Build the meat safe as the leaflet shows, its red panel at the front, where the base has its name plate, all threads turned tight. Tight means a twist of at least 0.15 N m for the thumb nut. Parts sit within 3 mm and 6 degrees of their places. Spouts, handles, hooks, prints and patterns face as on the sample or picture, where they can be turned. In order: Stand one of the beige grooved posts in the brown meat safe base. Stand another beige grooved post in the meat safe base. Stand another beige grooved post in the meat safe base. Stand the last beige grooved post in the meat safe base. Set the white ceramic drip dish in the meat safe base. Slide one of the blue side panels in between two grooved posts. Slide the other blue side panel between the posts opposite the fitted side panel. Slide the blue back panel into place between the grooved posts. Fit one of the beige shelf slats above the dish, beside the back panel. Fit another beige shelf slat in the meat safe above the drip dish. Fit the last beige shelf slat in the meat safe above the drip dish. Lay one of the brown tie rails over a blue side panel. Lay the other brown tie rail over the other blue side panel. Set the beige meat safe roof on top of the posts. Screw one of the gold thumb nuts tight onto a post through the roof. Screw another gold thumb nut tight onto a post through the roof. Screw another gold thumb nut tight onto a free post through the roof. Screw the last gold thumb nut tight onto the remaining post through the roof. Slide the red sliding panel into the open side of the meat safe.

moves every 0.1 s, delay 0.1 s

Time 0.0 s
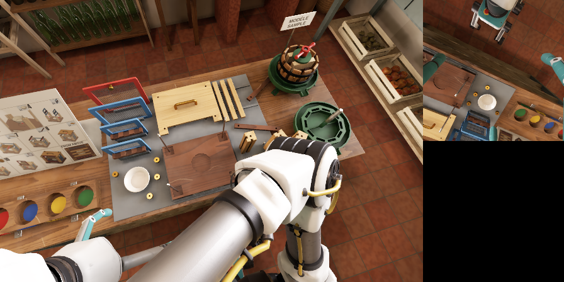C569 R463607231500600500402500478175t500404700i583548700m417548700e536577264

R499499499
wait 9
R499498497
R500494497e501496499
R500489496501500500500e502491496
R500483495e504484493
R500477495e505479491
R499472496501500500500e505475489
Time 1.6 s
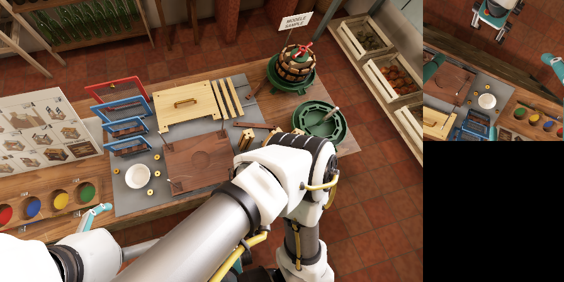C569 R462607235500600500402500478175t500404700i583548700m417548700e535578268

R499467497e505471487
R499464497e505470486
R499465498e505470486
R499467499e505472488
R499469499e505472489
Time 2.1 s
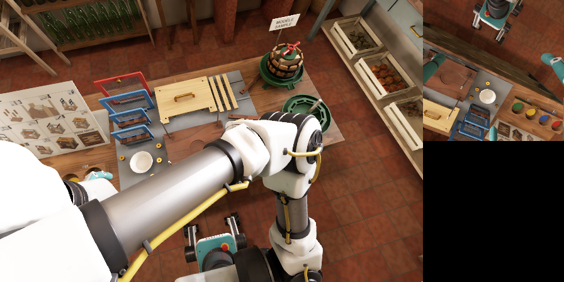C569 R458609252500600501402500478175t500404700i583548700m417548700e533581280

R499470499e505472489
R499470499e505472489
R499471499e505473490
R499472499e505474491
R499472499e504474491
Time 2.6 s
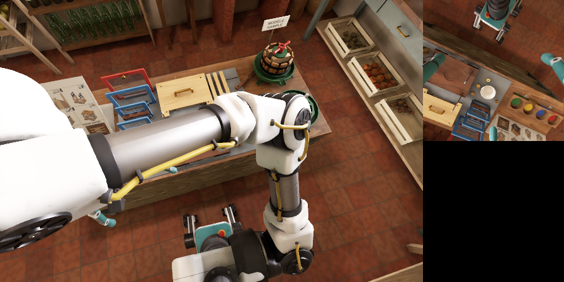C569 R454611268500600501402500478175t500404700i583548700m417548700e531583291

R499472499e503474492
R499471500e503473492
R499470500e503472492
R499471500e504472492
R499471500e503472492
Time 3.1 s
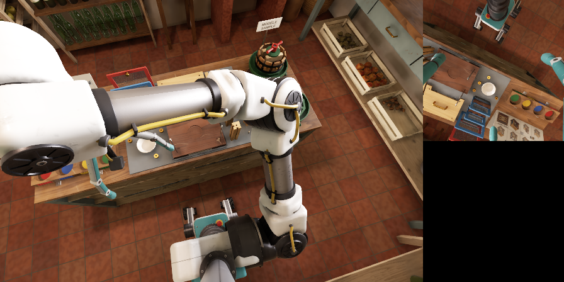C569 R451612283500600501402500478175t500404700i583548700m417548700e529584301

R499471500e502473493
R499471500e502473493
R498473499500500500500e502474494
R498472499e501474494
R498473500e501474495
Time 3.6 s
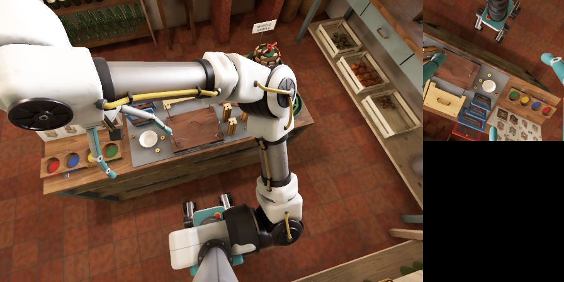C569 R449613294500600501402500478175t500404700i583548700m417548700e528585308

R499473500e502474496
R499473500500500500500e502473496
R499472500e501473496
R499472500e501474497
R498475500e501474498
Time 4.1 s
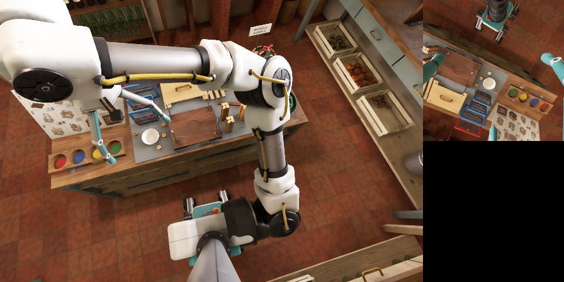C569 R447613302500600501402500478175t500404700i583548700m417548700e526585314

R498479499e502475500
R499484499499500500500e502481501
R499490499
R499495500
hold
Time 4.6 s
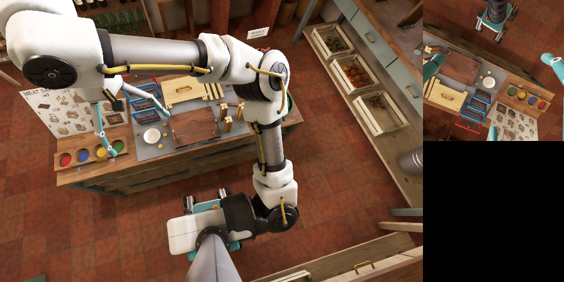C569 R446615307500600500402500478175t500404700i583548700m417548700e526585318

hold
hold
B500501500
B502508501
B506519503
B510532504
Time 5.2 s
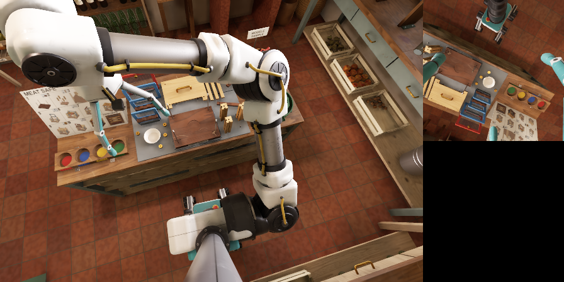C569 R445615307499600500402499478175t500404700i583548700m417548700e524585318

B513544506
B515553507
B517558508
B518560508
B518558508
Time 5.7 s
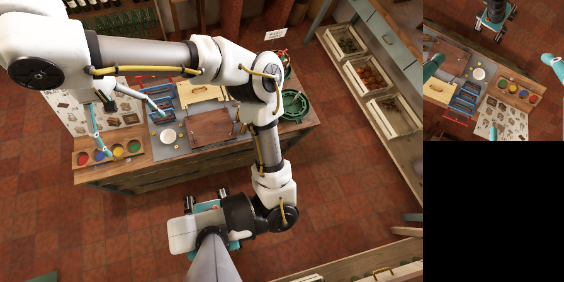C569 R442615306500600499402500478175t500404700i583548700m417548700e515585316

B517555508
B515549507
B512541506
B509530505
B506518503
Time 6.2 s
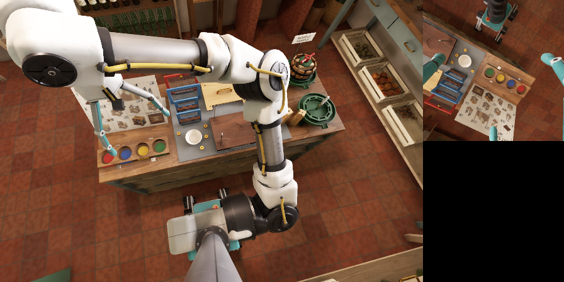C569 R447615307500600500402500478175t500404700i583548700m417548700e529585318

hold
hold
hold
hold
hold
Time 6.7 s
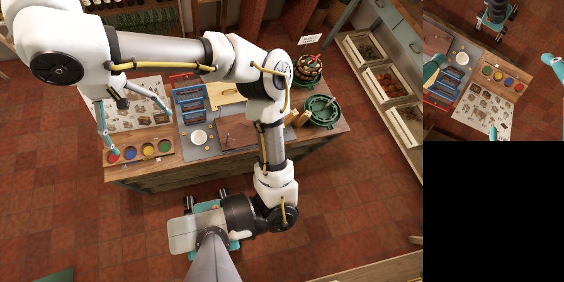C569 R448615308499600500402499478175t500404700i583548700m417548700e529585319

hold
hold
hold
hold
hold
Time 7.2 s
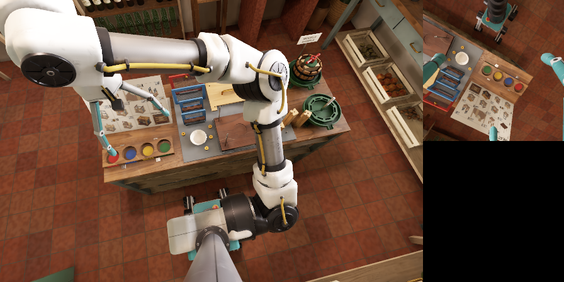C569 R446615307500600500402500478175t500404700i583548700m417548700e526585318

R505503500500502500500t500501500i499500500m501500500e510497500
R511508502500504500500t500507500i494497500m506497500e521492498
R524517507500508500500t500512500i490494500m510494500e540488496
R537526512500511500500t500511500i490494500m510494500e553493502
R550536517500515500500t500511500i491494500m509494500e564502509
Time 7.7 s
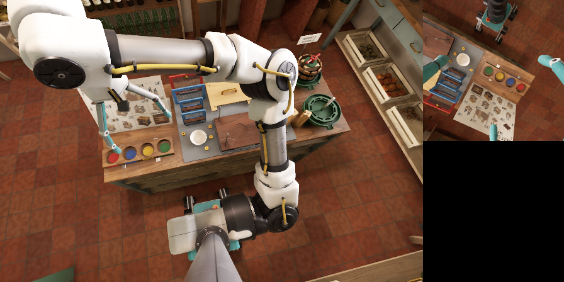C569 R449617308500600500402500481164t500412700i576544700m424544700e532583317

R558542520500518500500t500511500i491494500m509494500e570511514
R563546521500520500500t500511500i491495500m509495500e573518515
R565547521500520500500t500511500i490495500m510495500e573522512
R565548520500520499500t500511500i490495500m510495500e572525508
R564548520500520499500t500511500i490494500m510494500e571527504
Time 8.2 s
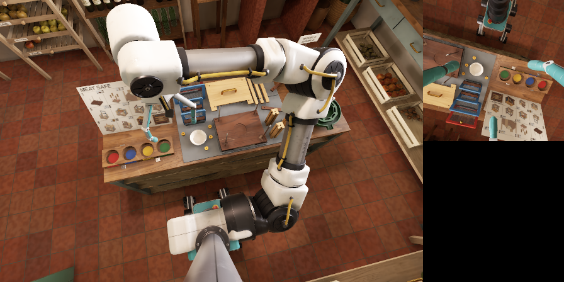C569 R471633316499600500400499505128t500430700i561535700m439535700e559586322

R564548520499521499500t500511500i490494500m510494500e570530500
R564547521500521499500t500511500i490494500m510494500e569533497
R564547521500521500500t500511500i490494500m510494500e568536493
R564547521500520499500t500512500i490494500m510494500e567538489
R565547521500520499500t500512500i490494500m510494500
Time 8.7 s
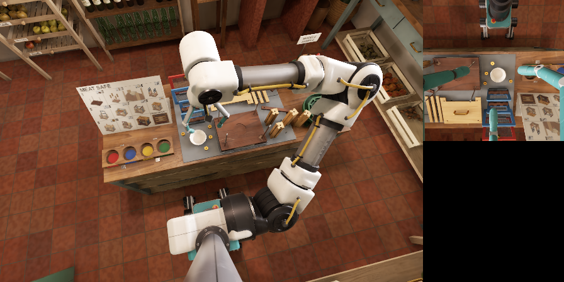C569 R496652326500600500405500533090t500449700i545526700m455526700e585598322

R564548520500520499500t500512500i490494500m510494500
R564547521500520499500t500510500i490494500m510494500
R564547520500520500500t500512498i486492497m514492497
R565547521500520499500t500502500i498499500m502499500
R565547521501521499500t500499500i500500501m500500501e551549466
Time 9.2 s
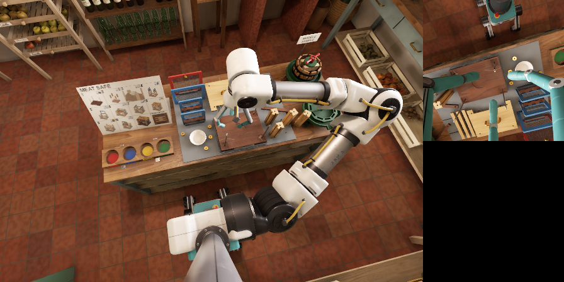C569 R521671335500600499418500557051t500468699i528516699m472516699e609615316

R565547521501521499500i503502501m497502501e547547462
R564547520501521499500
R564547520500520499500
R565547521500520499500
R565547521501520499500
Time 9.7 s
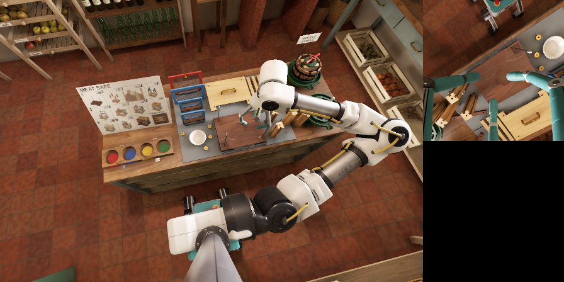C569 R547691344499600499437500578052t500467699i528516699m472516699e626633303

R565547521501521499500
R565547521501521499500
R565547521501520499500
R561544519501519499500
R555540517501517499500
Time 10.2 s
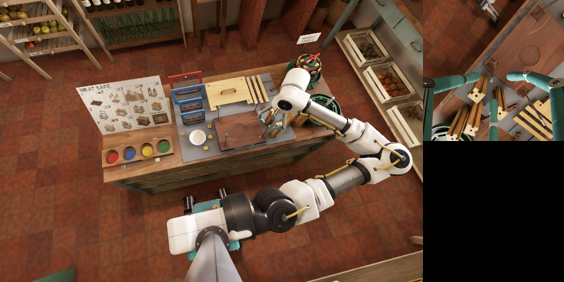C569 R572710354499600499461500592052t500467699i528516699m472516699e635648288

R541532512501513499500
R527524508
R513514504501504499500
R505506501
hold
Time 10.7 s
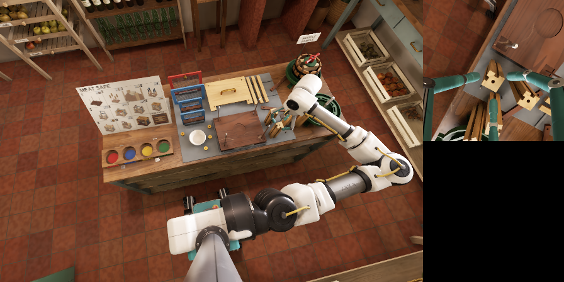C569 R588722359500600500477500597052t500467699i528516699m472516699e637652282

hold
hold
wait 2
R498498498
R497497498
hold
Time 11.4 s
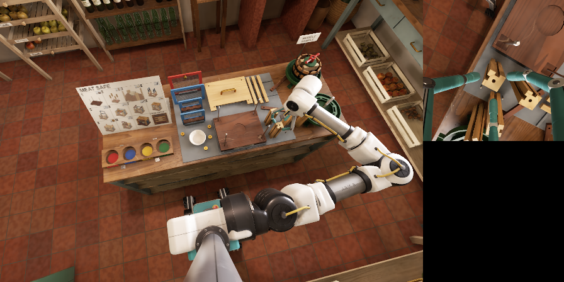C569 R588723359500600500478500597052t500467699i528516699m472516699e638652282

R498497498
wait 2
R499499499
R499504500
R499510500
R499518500
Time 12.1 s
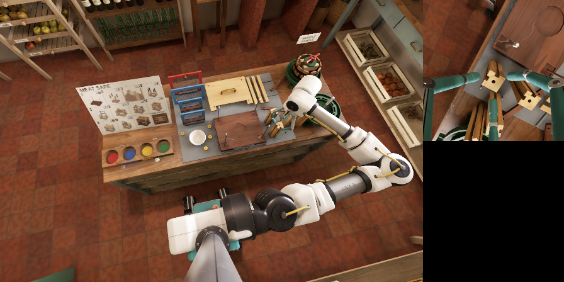C569 R588723359500600500478500597052t500467699i528516699m472516699e638652282

R499523500
R499527499
R499529499500500500500
R499529499
R499529499
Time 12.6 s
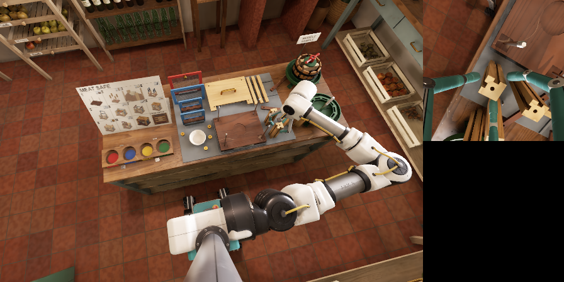C569 R588732360500600500478500597052t500467699i528516699m472516699e637653282

R499526498
R499520499
R499513498
hold
hold
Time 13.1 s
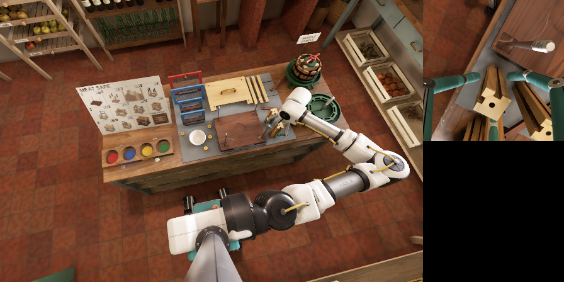C569 R588742360500600500478500597052t500467699i528516699m472516699e637654283

hold
hold
Rt500502500i498499500m502499500
Rt500508500i493496500m507496500
Rt500503500i499499500m501499500
Rt500505499i494496499m506496499
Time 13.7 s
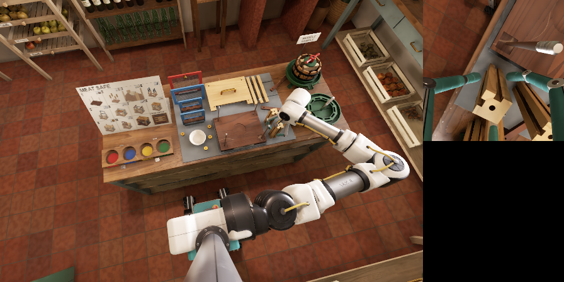C569 R588743359500600500478500597050t500469699i527516699m473516699e637654283

Rt500502500i498499500m502499500
Rt500504500i496498500m504498500
Rt500503501i501501501m499501501
Rt500500501i499500500m501500500
Rt500503499i493497498m507497498
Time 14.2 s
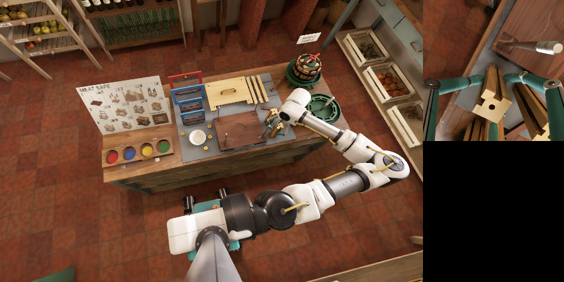C569 R588743360500600500478500597038t500477700i523513700m477513700e637654283

Rt500508497i487493496m513493496
R499498499t500511496i484491495m516491495
R499492499
R499484499t500508498i484493495m516493495
R498468500t500508498i485493495m515493495
R497454501
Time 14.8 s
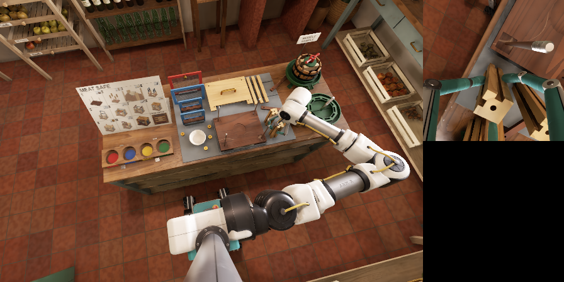C569 R588741359500600500478500597032t500480698i521511699m479511699e637654283

R493438506499500500500
R488429512
R484424517
R480423521
R475427527e482471536
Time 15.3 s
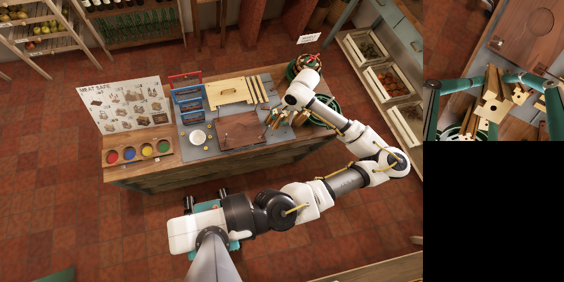C569 R584716364500600499478501598032t500480698i521511699m479511699e636651287

R470433534e477466542
R464441542e470463548
R459450547e464464550
R458462548
R460475545501500500500
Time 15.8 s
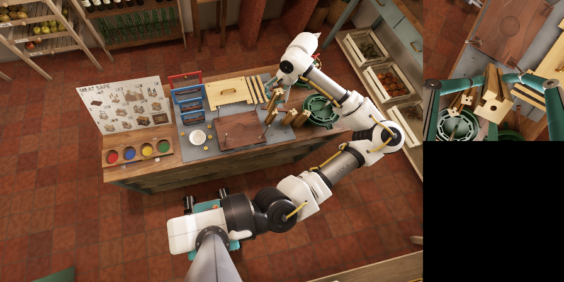C569 R572693379500600499478501597032t500480698i521511699m479511699e626638304

R469488536
R478497524
R488501513
hold
hold
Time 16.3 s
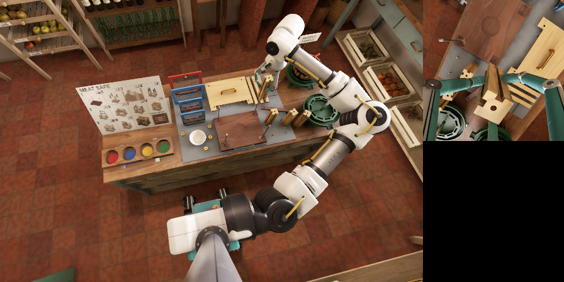C569 R562689391500600499478501597032t500480698i521511699m479511699e615631316

hold
hold
hold
R499500498501500500500
R499502498
R499504499502500500500
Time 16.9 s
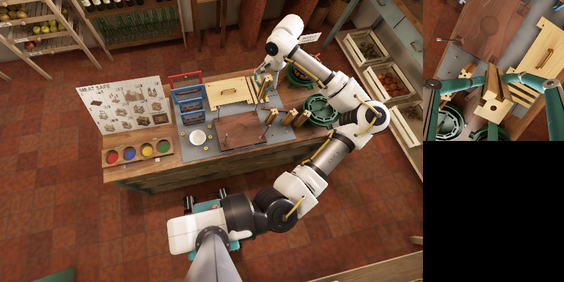C569 R562689391500600500478500597032t500480698i521511699m479511699e614631317

R499505499
R499506499
R499506498501500500500
R498506498
R498506499
